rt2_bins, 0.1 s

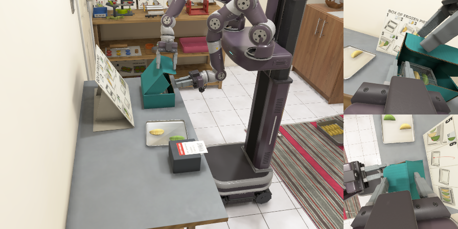R 484 64 204, 11 42 -90, 99 0 12, 72. L 431 105 128, 99 8 -13, 9 -99 8, 20. Base. Camera 706 1503 888, -14 -82 -56, -99 17 1

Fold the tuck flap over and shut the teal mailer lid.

0 128 128 128 128 128 128 60 127 128 128 128 128 128 202 128 128 128
